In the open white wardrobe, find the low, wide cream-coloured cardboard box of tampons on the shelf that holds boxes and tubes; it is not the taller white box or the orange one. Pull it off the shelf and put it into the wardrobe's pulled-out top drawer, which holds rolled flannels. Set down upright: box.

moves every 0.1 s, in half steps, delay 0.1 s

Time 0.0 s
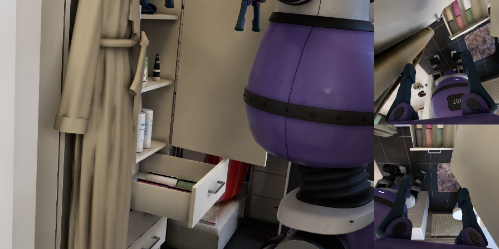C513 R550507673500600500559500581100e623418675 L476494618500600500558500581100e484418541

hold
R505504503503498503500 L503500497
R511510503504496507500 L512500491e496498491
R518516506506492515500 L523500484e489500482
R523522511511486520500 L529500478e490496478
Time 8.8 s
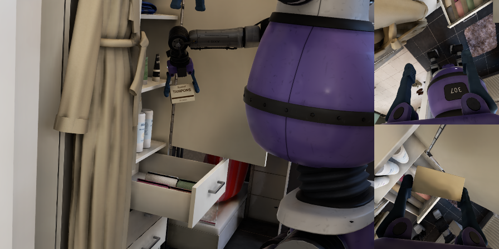C513 R503573702515589543598480507096e573509671 L499494602500600500559500581100e486409528

R542582526518528512500e516516500
R539584523516528514500e513520495
R536590520515528517500e507524488
R535592516515526517500e499524482
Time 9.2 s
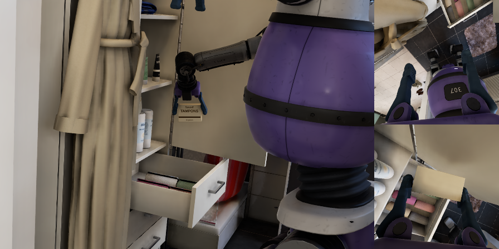C513 R511590707516585550598490486096e576512670 L499494602500600500559500581100e486409528

R532588511512520514500e490522476
R525576508506514509500e484522469
R516558504501508506500e483522467
R508538500500502502500
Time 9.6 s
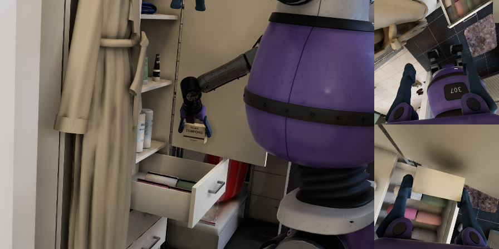C513 R518608709517582554596499471096e573517664 L499494602500600500559500581100e486409528

R504518499
hold
hold
hold
hold
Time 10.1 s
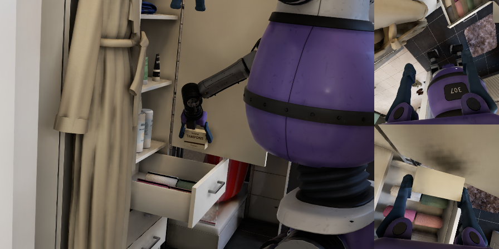C513 R518612709516583554596500471096e571519660 L499494602500600500559500581100e486409528

R500506500e500506502 L500506500e500506500
R500518500e500518502 L500518500e500518500
R500530500e500530502 L500530500e500532500
R500540500e500538498 L500542500e500540500
R498548500e494544491 L500550500e499544502
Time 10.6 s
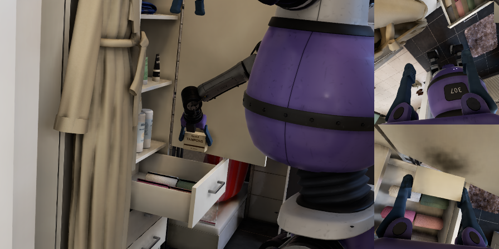C513 R518617709516583554596500471096e571526660 L499499602500600500559500581100e486415529

R498550499e493546487 L500550500e499544502
R500544498e497542495 L500544500e498542500
R500540500e500540500 L500540500e500540500
R500540502e502540501 L502540500e500540500
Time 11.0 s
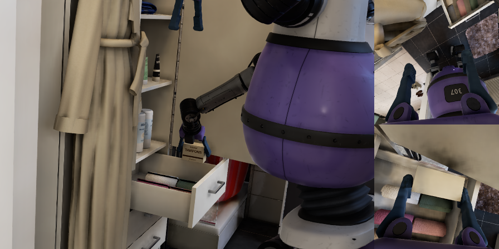C513 R518628709516583554596500471096e570535658 L499510602500600500559500581100e486425529

R500540500e502540501 L500540500e500540500
R500538500e502540501 L500538500e500540500
R500538500e500540502 L500538500e500540500
R500538500e503538503 L500538500e500540498
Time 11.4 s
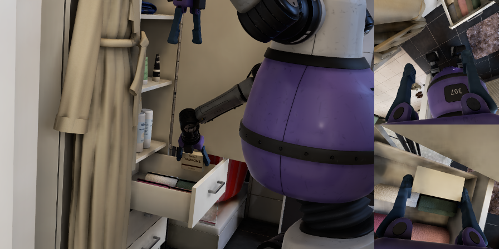C513 R518637709516583554596500471096e570545658 L499519602500600500559500581100e486434529

R500538500e503538503 L500538500e500540498
R500540500e500540500 L500540500e500540500
R500540500e500540500 L500540500e500540500
R500538500e503538503 L500538500e502538500
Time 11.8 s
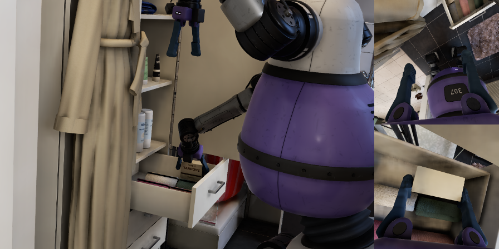C513 R518645709516583554596500471096e570551659 L499527602500600500559500581100e486440529

R500528500e510536514 L500528500e503536495
R500516500e509524512 L500516500e503524495
hold
hold
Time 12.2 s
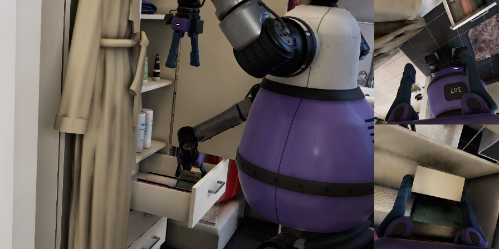C513 R518651709516583554596500471096e572559661 L499533602500600500559500581100e486448528

R500500500
hold
hold
R500502500
